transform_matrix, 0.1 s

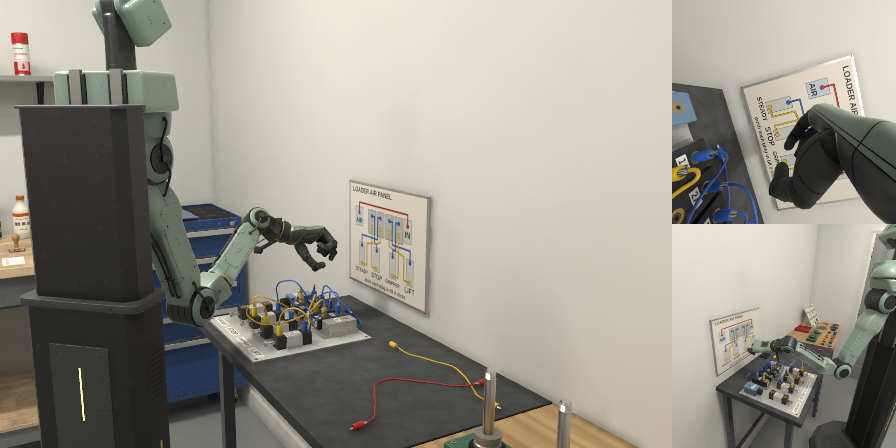R 635 -281 163, -2 -68 -73, 87 -37 32, 13, tips 23 34 128, 23 79 130, 8 53 90, -13 48 79. Base. Camera -1187 -768 651, 95 24 -19, 25 -97 0
matrix: 0.490 0.871 -0.016 0.635 0.633 -0.369 -0.680 -0.281 -0.599 0.324 -0.733 0.163; gripper: 0.013; thumb: 0.023 0.034 0.128; index: 0.023 0.079 0.130; middle: 0.008 0.053 0.090; ring: -0.013 0.048 0.079
base: 0.000 0.000 0.000

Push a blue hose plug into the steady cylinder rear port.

matrix: 0.599 0.788 0.143 0.649 0.736 -0.471 -0.487 -0.301 -0.316 0.396 -0.862 0.168
